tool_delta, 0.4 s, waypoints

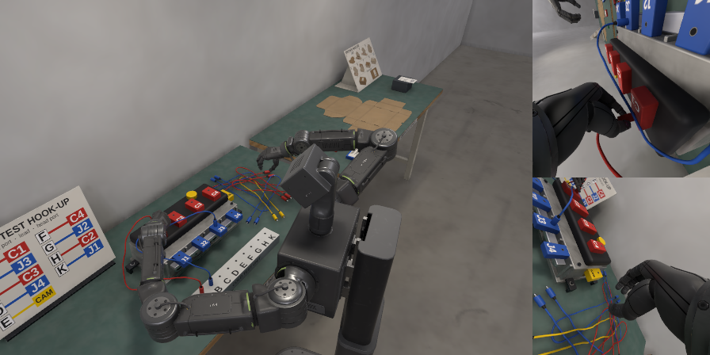R 6 900 1336, -24 95 22, -96 -26 7, 25, tips 12 20 104, 18 58 106, 3 58 106, -10 59 102, -23 60 92. L -389 952 1047, -66 57 49, -57 5 -82, 1, tips 12 -30 104, 13 -50 106, 5 -38 53, -8 -36 47, -18 -35 43. Base. Camera 1137, 0 58 82, 100 -1 0

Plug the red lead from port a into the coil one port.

R500501500500500500501t500500501i500500500m500500500r500499500l500500500 L505502506500500500499t508473487i506529484m500500500r500500500l500500500
